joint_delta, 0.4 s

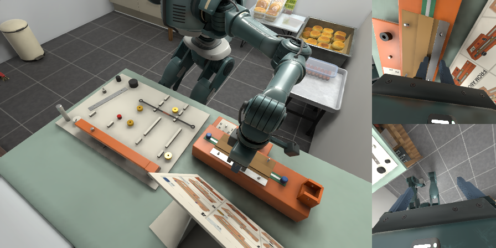R joints 147 49 -116 110 -50 97 -125, 357 -214 268, 0 0 -100, 0 -100 0, 110. L joints 75 85 -66 70 -94 98 -91, 374 636 77, 0 0 -100, 97 26 0, 27. Torso joints 253. Base. Camera 649 726 561, -41 -46 -79, -77 64 2

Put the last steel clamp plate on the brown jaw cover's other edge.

L511497509510495519516500 B500500500
